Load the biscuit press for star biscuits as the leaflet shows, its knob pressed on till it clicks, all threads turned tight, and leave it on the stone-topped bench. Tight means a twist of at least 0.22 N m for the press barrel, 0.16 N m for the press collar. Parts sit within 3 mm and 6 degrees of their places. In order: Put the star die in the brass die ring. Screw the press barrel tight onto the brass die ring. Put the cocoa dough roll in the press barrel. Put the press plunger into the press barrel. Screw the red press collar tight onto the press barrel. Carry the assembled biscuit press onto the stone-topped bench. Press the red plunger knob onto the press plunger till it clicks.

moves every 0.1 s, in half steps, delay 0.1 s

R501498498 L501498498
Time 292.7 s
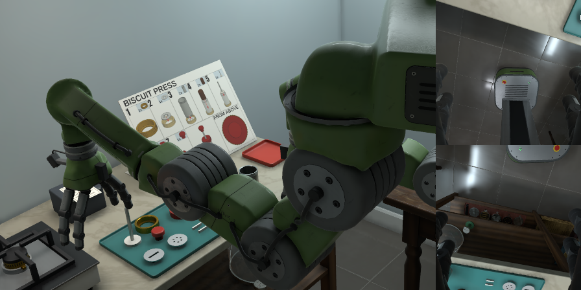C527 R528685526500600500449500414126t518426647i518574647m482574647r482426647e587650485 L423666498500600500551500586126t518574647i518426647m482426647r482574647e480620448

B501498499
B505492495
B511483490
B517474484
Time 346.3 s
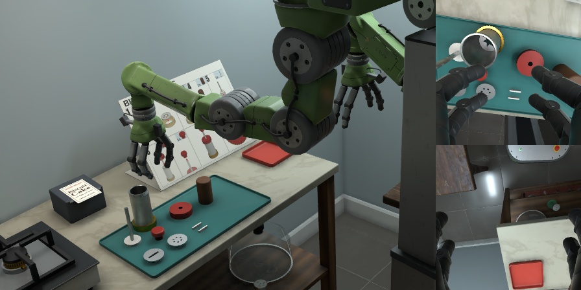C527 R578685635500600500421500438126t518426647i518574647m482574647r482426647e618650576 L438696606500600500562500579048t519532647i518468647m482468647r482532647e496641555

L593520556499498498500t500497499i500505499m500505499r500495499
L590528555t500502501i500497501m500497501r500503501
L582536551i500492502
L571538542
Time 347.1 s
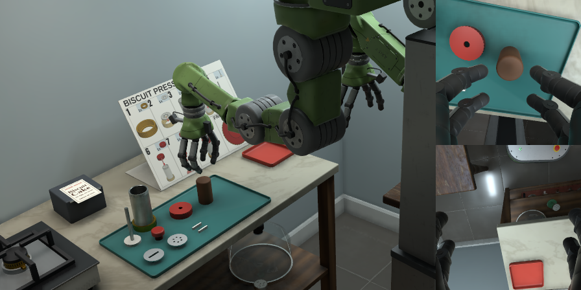C527 R578685635500600500421500438126t518426647i518574647m482574647r482426647e618650576 L466707624500600499560501580044t519530647i518470647m482470647r482530647e509649560

hold
hold
hold
hold
hold
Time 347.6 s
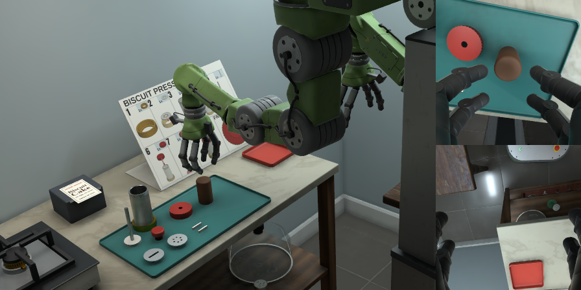C527 R578685635500600500421500438126t518426647i518574647m482574647r482426647e618650576 L466707624500600499560500580044t519530647i518470647m482470647r482530647e510649560

L501498496
hold
hold
hold
L498522501
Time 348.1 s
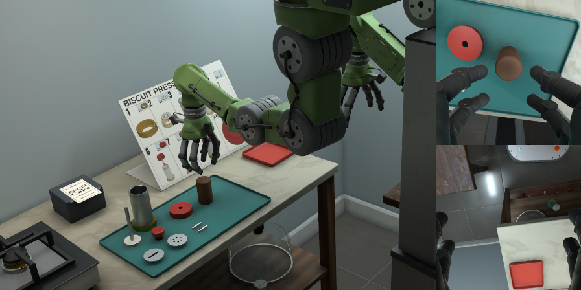C527 R578685635500600500421500438126t518426647i518574647m482574647r482426647e618650576 L466707623500600499560500580044t519530647i518470647m482470647r482530647e510649560

L498546501
L500558500
L500554500t500497500i500503500m500503500r500497500
L502540499t500492500i500508500m500509500r500491500
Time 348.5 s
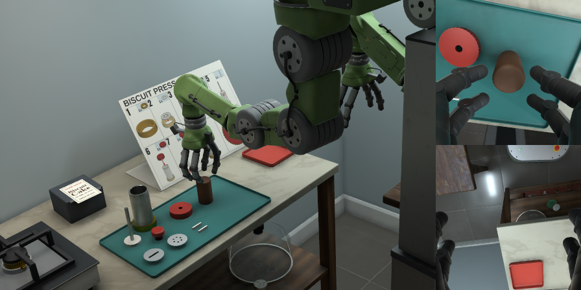C527 R578685635500600500421500438126t518426647i518574647m482574647r482426647e618650576 L466716624500600499560501580044t519530647i518470647m482470647r482530647e509652561

L501526497t500488500i500512500m500512500r500488500
L501510497t500494500i500505500m500505500r500495500
Lt500495499i500507498m500507498r500493498
Lt500496498i500507497m500508497r500492497
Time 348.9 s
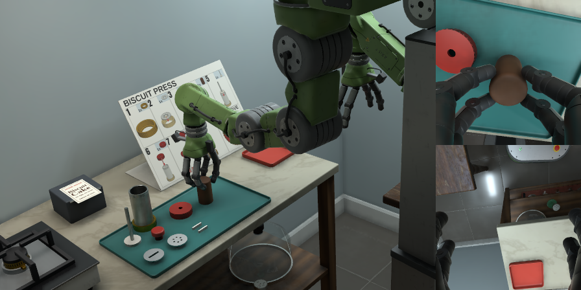C527 R578685635500600500421500438126t518426647i518574647m482574647r482426647e618650576 L466721624500600499560500580027t519521647i518478647m482478647r482522647e509654561

Lt500494498i500509497m500510497r500490497
Li500507498r500492498
Lm500508498
L501494497i500506499
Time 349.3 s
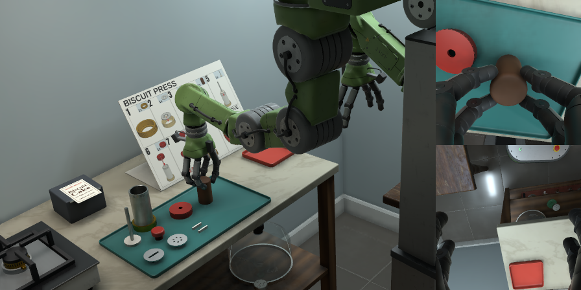C527 R578685635500600500421500438126t518426647i518574647m482574647r482426647e618650576 L466721624500600499560500580023t519519646i518481645m482481646r482520646e509654560

L501472497
L497448497
L485424488
L470412477500496500500
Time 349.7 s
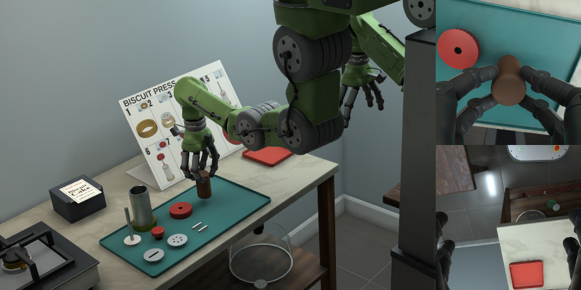C527 R578685635500600500421500438126t518426647i518574647m482574647r482426647e618650576 L465715624500600500560500580021t519519646i518482646m482481646r482519646e509652560

L452412466500492500500
L438420457500490500500
L427430452499490498500
L421440448497490499500
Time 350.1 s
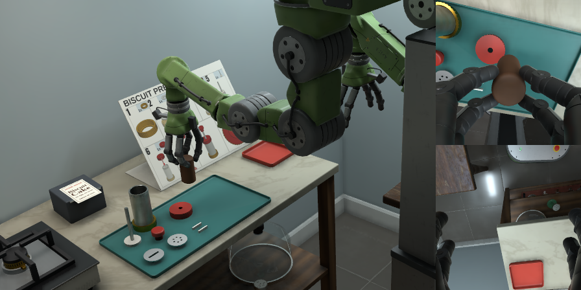C527 R578685635500600500421500438126t518426647i518574647m482574647r482426647e618650576 L455697617500600501556500583021t519519646i518482646m482482646r482519646e506646558

L416452443498490501500
L413460442498490501500m500505498
L418470445500490500500
L426478448500490500500m500505499
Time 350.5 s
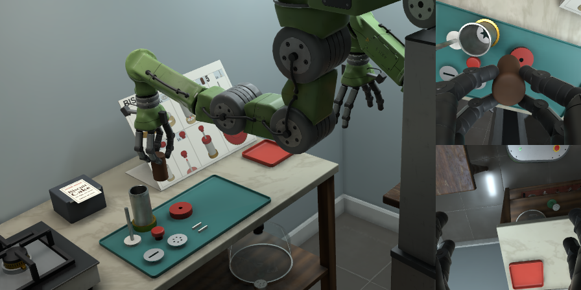C527 R578685635500600500421500438126t518426647i518574647m482574647r482426647e618650576 L437689605500600500550500587021t519519646i518482646m482482646r482518646e496639557

L443492459500492500500
L460502472499494503500
L482504485
hold
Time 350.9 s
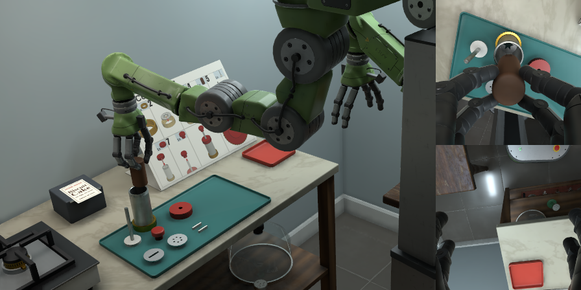C527 R577685635500600500421500438126t518426647i518574647m482574647r482426647e618650576 L426688598501600500545500589021t519518646i518482646m482482646r482518646e489636555

hold
hold
hold
Lm500505498
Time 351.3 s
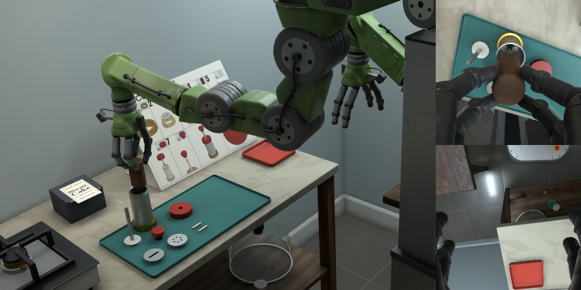C527 R578685635500600500421500438126t518426647i518574647m482574647r482426647e618650576 L426688598500600499545501589021t519518646i518482646m482482646r482518646e489636555

hold
L504498499
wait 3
L500512506
L500528511
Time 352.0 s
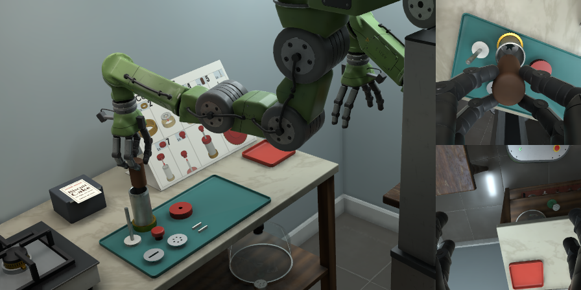C527 R578685635500600500421500438126t518426647i518574647m482574647r482426647e618650576 L426688598500600499545501589021t519518646i518482646m482482646r482518646e489636555

L499538509
L501540502
L502542499
L504542499
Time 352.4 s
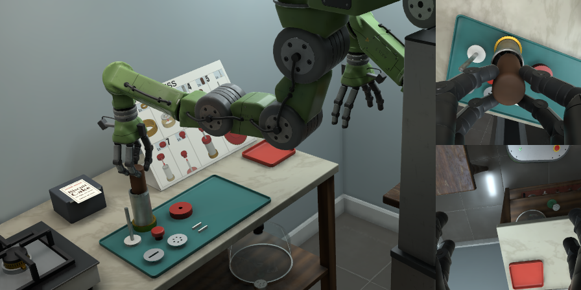C527 R577685635500600500421500438126t518426647i518574647m482574647r482426647e618650576 L425695600500600499545501589020t519518646i518482646m482482646r482518646e488639556

L504538499
L503532497i500505498
L504524499
L504514499
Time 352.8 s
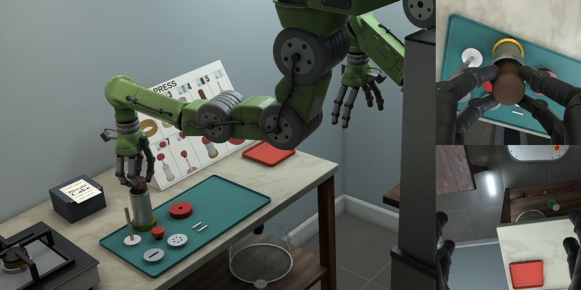C527 R578685635500600500421500438126t518426647i518574647m482574647r482426647e618650576 L425703600500600499545501589020t519518646i518482646m482482646r482518646e488643556

L504506499
hold
hold
hold
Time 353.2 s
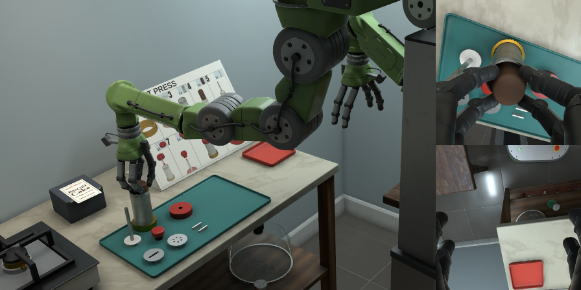C527 R578685635500600500421500438126t518426647i518574647m482574647r482426647e618650576 L425706600500600499545501589020t519518646i518482645m482482646r482518646e489644556

hold
Li500504499m500503499r500496499
Lt500499500i500501500m500501500r500499500
Lt500501500i500499500m500499500r500501500
Lt500502500i500499500m500499500r500501500
Lt500502500i500498500m500498500r500502500
Lt500503500i500498500m500497500r500503500
Lt500506500i500494500m500494500r500506500
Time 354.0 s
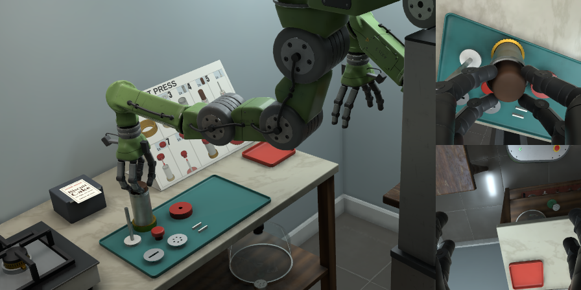C527 R578685635500600500421500438126t518426647i518574647m482574647r482426647e618650576 L425706600500600499545501589025t519521646i518480646m482481646r482520646e489644555

Lt500506500i500493500m500493500r500507500
hold
Lm500496500
Lt500501500r500502500
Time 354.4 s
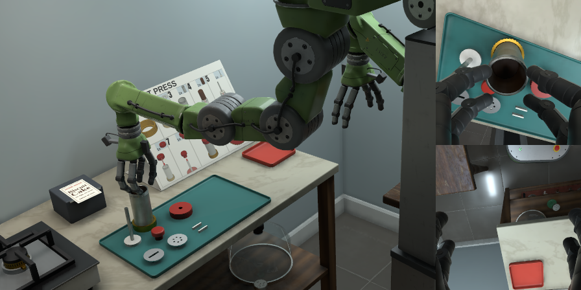C527 R578685635500600500421500438126t518426647i518574647m482574647r482426647e618650576 L425706600500600499545501589038t519527646i518474646m482474646r482527646e489644555

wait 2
L501492497
L501484496500496500500t500498500i500502500m500502500r500498500
L500480494500482500500t500496500i500504500m500504500r500496500
L498480488500462500500
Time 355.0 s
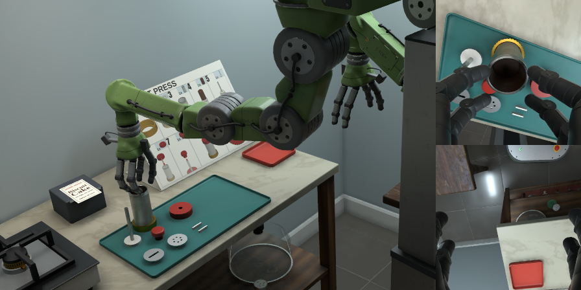C527 R578685635500600500421500438126t518426647i518574647m482574647r482426647e618650576 L425704599500600500544500590038t519527646i518473646m482472646r482528646e489643555

L496478482500438500500t500496500i500504500m500504500r500496500
L494478479500420500500t500496500i500504500m500504500r500496500
L490482474500410500500t500496500r500496500
L489486470500408500500i500503501m500504501r500496501
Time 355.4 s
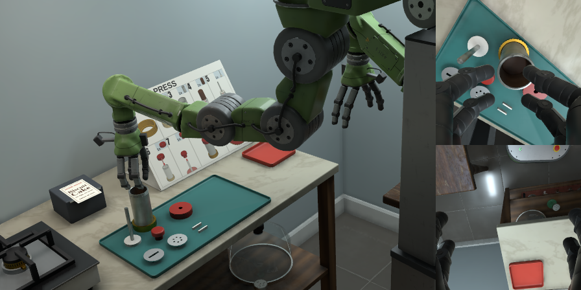C527 R578685635500600500421500438126t518426647i518574647m482574647r482426647e618650576 L424700596500600500506500600029t519522646i518478646m482477646r482523646e488644554

L490488467500408500500t500498499i500504499m500504499r500495499
L492494471500410500500t500499500i500501500m500501500r500499500
L492498473500410500500t500499500i500503499m500503499r500497499
L494500477500412500500t500496499i500507498m500507498r500493498
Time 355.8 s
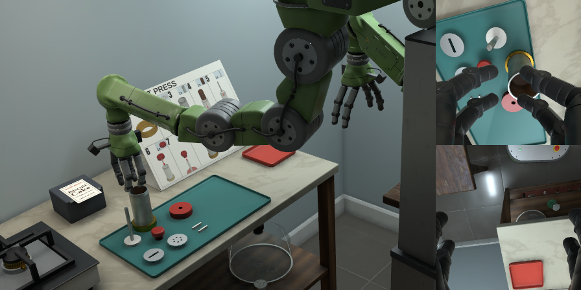C527 R578685635500600500421500438126t518426647i518574647m482574647r482426647e618650576 L422698590500600500443500582022t519519646i518481646m482481646r482518646e488646551

L495504481500426500500t500501500i500500501m500500501r500499500
L497508486498446501500t500497499i500504499m500504499r500495499
L498510490498470501500t500502502i500496502m500496502r500504502
L501508496t500501501i500497501m500497501r500504501
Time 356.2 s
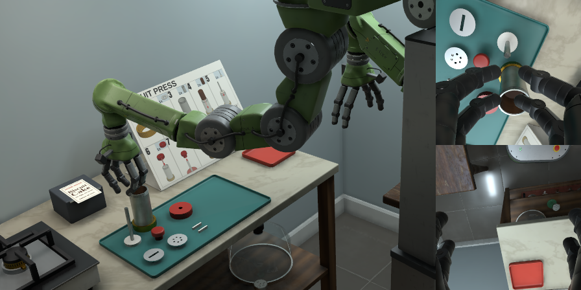C527 R578685635500600500421500438126t518426647i518574647m482574647r482426647e618650576 L420700586500600500409500543018t519518645i518484646m482484646r482515645e487649550

L501504497
hold
hold
hold
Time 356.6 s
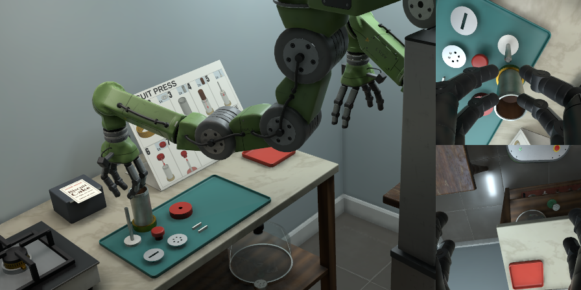C527 R578685635500600500421500438126t518426647i518574647m482574647r482426647e618650576 L420701586500600500408500538022t519519646i518481647m482481647r482519646e487649549

L503516497
L502534493
L502552493
L501558497
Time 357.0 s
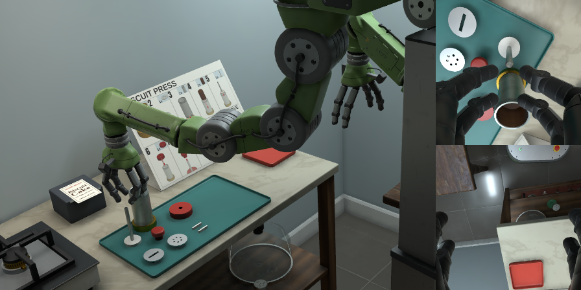C527 R578685635500600500421500438126t518426647i518574647m482574647r482426647e618650576 L420706585500600499408500538022t519519646i518481647m482481647r482519646e487651549

L502554499
L502540499t500498500i500503500m500503500r500498500
L502524499t500495500i500505500m500505500r500495500
L504516499m500505500
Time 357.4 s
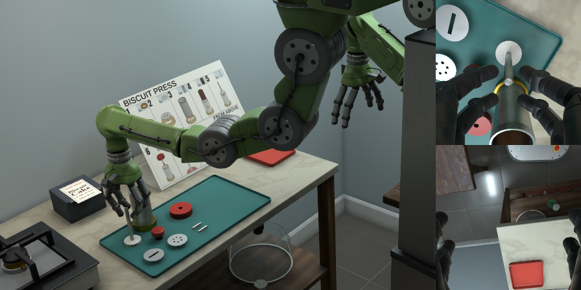C527 R577685635500600500421500438126t518426647i518574647m482574647r482426647e618650576 L419716585500600499408501538020t519518646i518482647m482482647r482518646e487654549

L504506499t500495500i500505500m500505500r500495500
Lt500495500i500505500m500505500r500495500
Li500505500m500505500r500495500
Lt500495500i500505500m500505500r500495500
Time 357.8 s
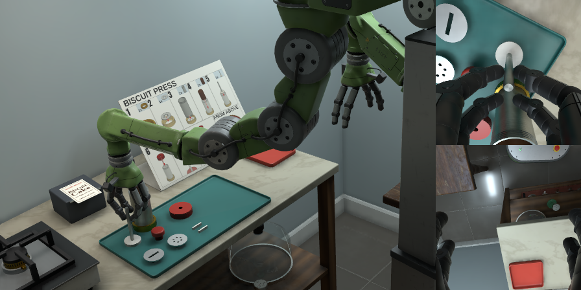C527 R578685635500600500421500438126t518426647i518574647m482574647r482426647e618650576 L420718585500600500408500538008t519512647i518488647m482488647r482512647e488655549

Lt500501500i500501500m500505500r500495500
Li500500499m500506500r500495500
Lr500495500
Lt500491497i500511496m500508496r500492496
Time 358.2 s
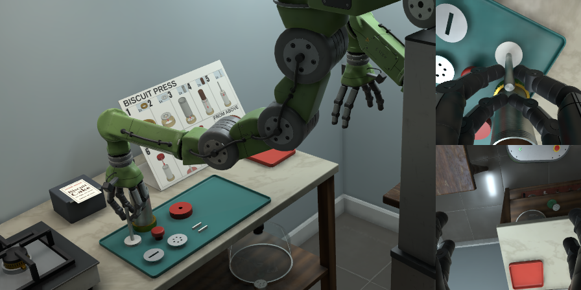C527 R578685635500600500421500438126t518426647i518574647m482574647r482426647e618650576 L420718585500600500408500538009t519513647i518488647m482493647r482508647e488655549

Lt500484494i500521491m500517490r500484491
Lt500480491i500527486m500523485r500477486
L502494499r500478487
L502474499m500521487
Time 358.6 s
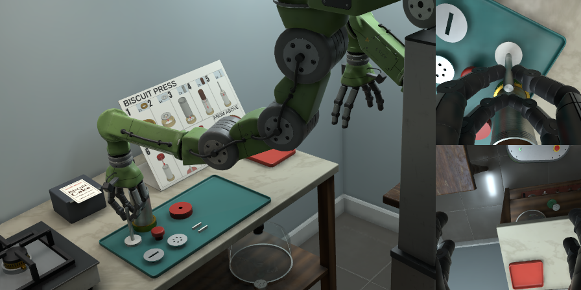C527 R578685635500600500421500438126t518426647i518574647m482574647r482426647e618650576 L420718585500600500408500538004t519510646i518490646m482495646r482506646e488655549

L502446499
L502418499t499483492
L503400501e493456505
L503390503
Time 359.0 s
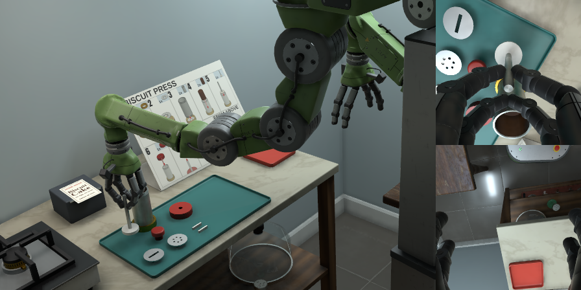C527 R577685635500600500421500438126t518426647i518574647m482574647r482426647e618650576 L420706585499600500408499538004t519509646i518490646m482495645r482505645e488653549

L506388511
L514396527
L521412548
L528454566
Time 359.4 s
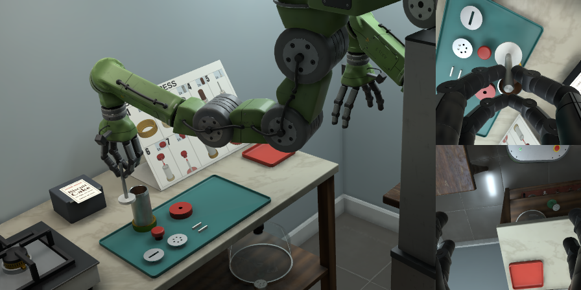C527 R578685635500600500421500438126t518426647i518574647m482574647r482426647e618650576 L421684589499600500408499538004t518509647i518490646m482495645r482505645e487642551

L531496574
L527520563
L519522542
L511514517
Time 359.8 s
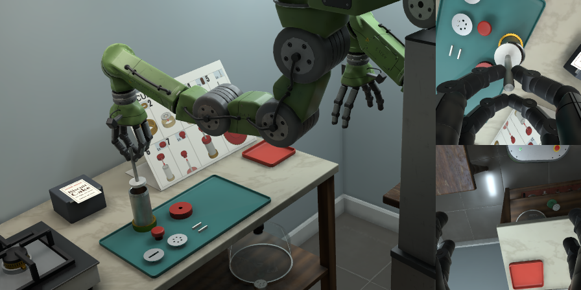C527 R578685635500600500421500438126t518426647i518574647m482574647r482426647e618650576 L426684602500600499408500538004t518510647i518490646m482495645r482505645e487639558

L505504502
L501498497
hold
hold
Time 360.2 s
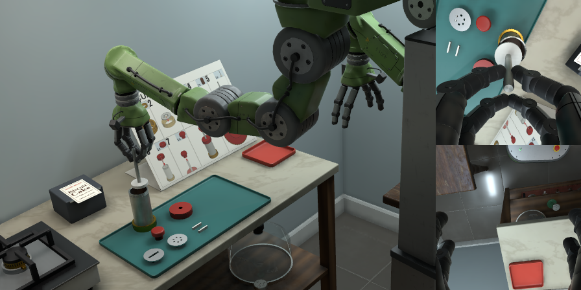C527 R578685635500600500421500438126t518426647i518574647m482574647r482426647e618650576 L427685604500600500408500538004t518510647i518490646m482495645r482505645e487640559

L497500499
L496504499
L493506498
L495508498
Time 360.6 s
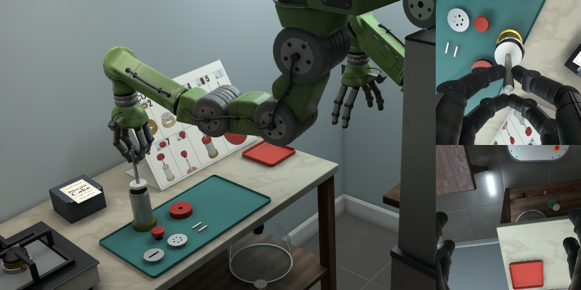C527 R578685635500600500421500438126t518426647i518574647m482574647r482426647e618650576 L426686604500600499408500538004t518510647i518490646m482495645r482505645e487640559

L499508496
L501508497
L501508497t501483491i499526486
L502510499i499526486
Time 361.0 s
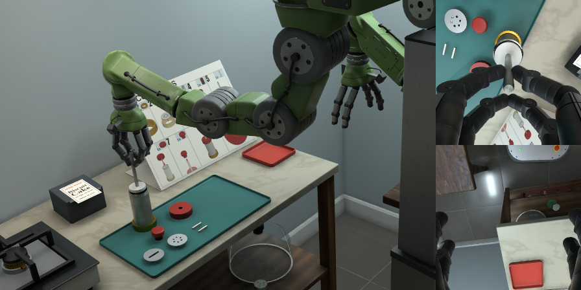C527 R578685635500600500421500438126t518426647i518574647m482574647r482426647e618650576 L425688603500600499408500538004t518510647i518490646m482495645r482505645e486641559

L502510499i499526486
L502510499i499526486
L502510499i499526486
L504510499i499526486
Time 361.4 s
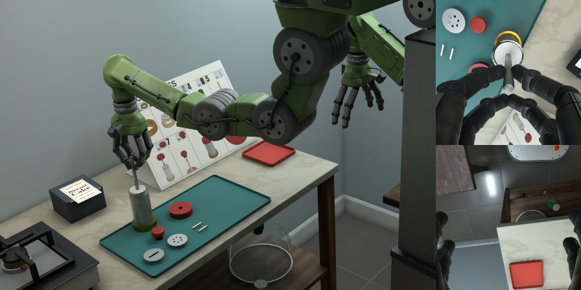C527 R578685635500600500421500438126t518426647i518574647m482574647r482426647e618650576 L425691603500600499408500538004t519509646i518490646m482495645r482505645e486642559

L504510499i499526486
L503510497i499526486
L502510499t499483492i499526486
L502508499i499526486
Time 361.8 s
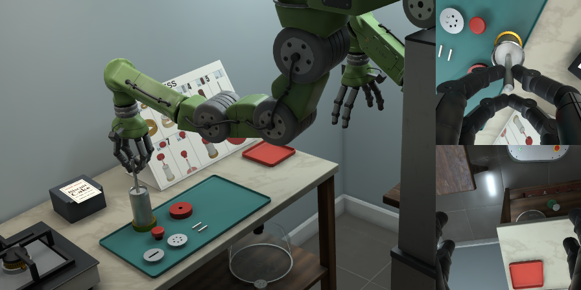C527 R578685635500600500421500438126t518426647i518574647m482574647r482426647e618650576 L425693603500600500408500538004t519509646i518490646m482495645r482505645e487644559

L502508499
L501510497
L503510497i499526486
L504510499i499526486
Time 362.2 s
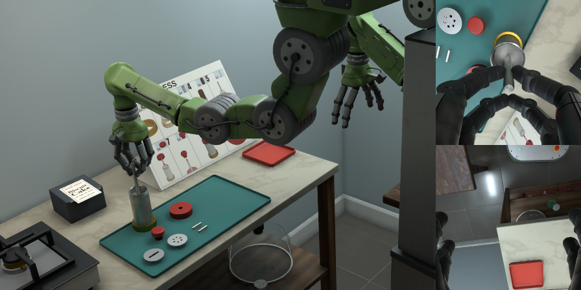C527 R578685635500600500421500438126t518426647i518574647m482574647r482426647e618650576 L425696603500600499408500538004t518510647i518490646m482495645r482505645e487645559

L502510499i499526486
L502506499i499526486
Li499526486
Li498526486
Li498526486
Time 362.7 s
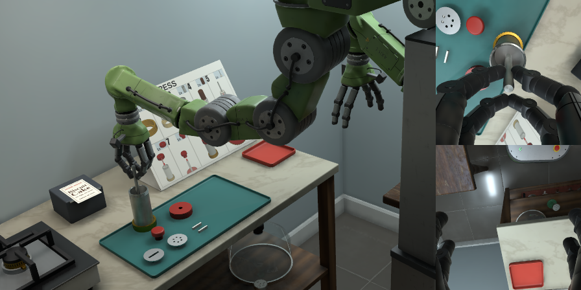C527 R578685635500600500421500438126t518426647i518574647m482574647r482426647e618650576 L425698603500600500408500538005t518510647i518489647m482495646r482506646e487646558

Lt500485492i498524488m500519489r500481489
Lt500493497i499511496m500509496r500491496
Lt500501500i500500501m500500501r500500501
Lt500501500i500499500m500499500r500501500
Lt500501500i500498500m500499500r500502500
L502500499t500502500i500498499m500498499r500502499
Lt500504499i500497499m500497499r500503499
Lt500509499i500491499m500488500r500511500
Lt500508500m500488501r500512501
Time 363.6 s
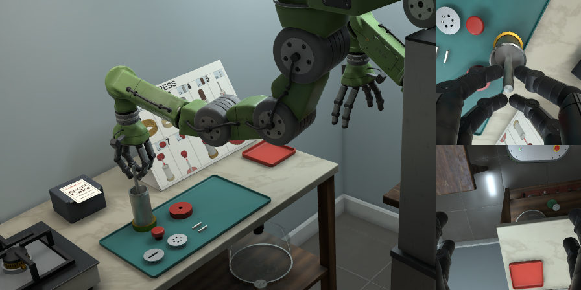C527 R578685635500600500421500438126t518426647i518574647m482574647r482426647e618650576 L425698603500600499408500538012t518514646i518486646m482491646r482509645e487646558

Li500494500m500490501
Lm500494501
Lm500497500
hold
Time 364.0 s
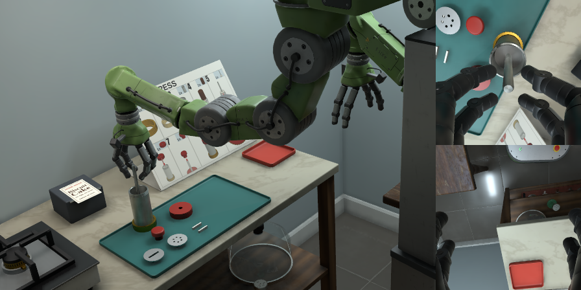C527 R578685635500600500421500438126t518426647i518574647m482574647r482426647e618650576 L425698603500600500408500538026t518521647i518479646m482480647r482520646e487646558

hold
L502476499
L504452499
L509430501
L518424504500498500500t500503500i500497500m500497500r500503500
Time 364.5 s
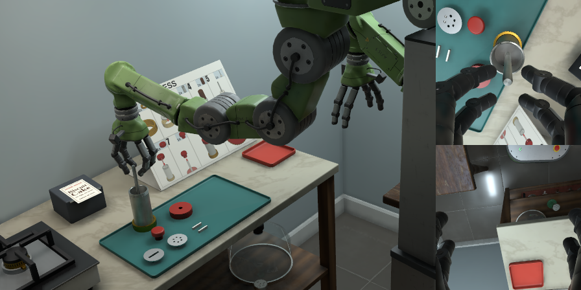C527 R577685635500600500421500438126t518426647i518574647m482574647r482426647e618650576 L425693604500600500408500538026t518521647i518479646m482479646r482520647e487644559

L545440511500486500500t500508500i500491500m500492500r500509500
L570470522499468498500t500513500i500486500m500486500r500514500
L579514525499446498500t500516500i500483500m500483500r500518500
L575548524499430498500t500513500i500487500
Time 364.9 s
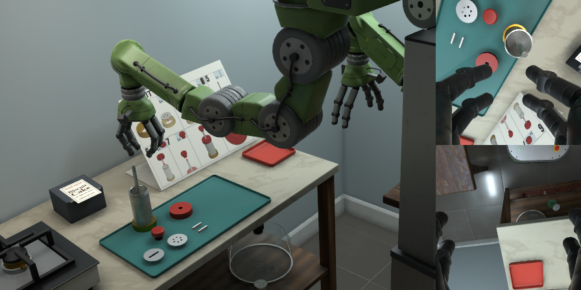C527 R578685635500600500421500438126t518426647i518574647m482574647r482426647e618650576 L433682606499600500404499528040t518528647i518472646m482472647r482527647e491641559

L563574520499422498500m500492500
L550584516499424498500
L536592510500438500500
L524594506502454499500
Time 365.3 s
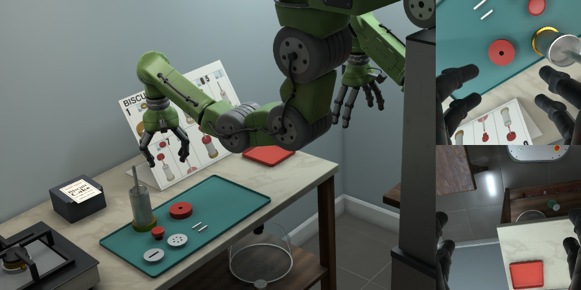C527 R578685635500600500421500438126t518426647i518574647m482574647r482426647e618650576 L446695610500600499403500477065t518541647i518460646m482460647r482540647e499653559

L511588502502474499500
L506580498
L501560497
L501542497
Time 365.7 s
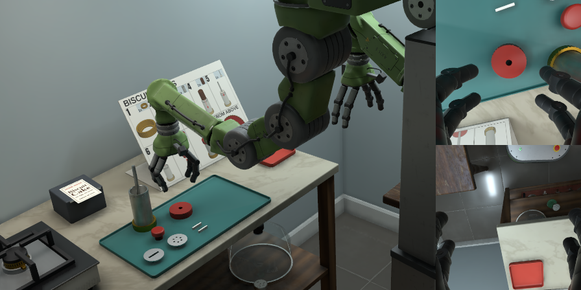C527 R578685635500600500421500438126t518426647i518574647m482574647r482426647e618650576 L449714611501600499410500456066t518541647i518460646m482460647r482541647e502662557

L502520499
hold
L501498497
L501498497
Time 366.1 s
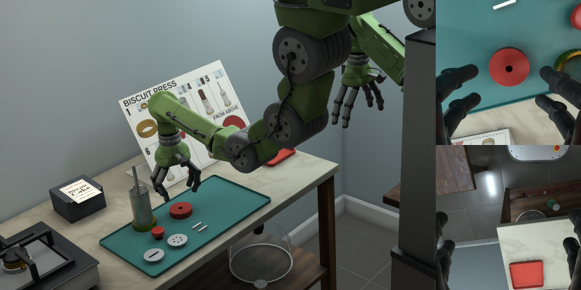C527 R578685635500600500421500438126t518426647i518574647m482574647r482426647e618650576 L449720611500600500410500456066t518541647i518460646m482460647r482541647e502664557

hold
hold
L501516497
L501532497
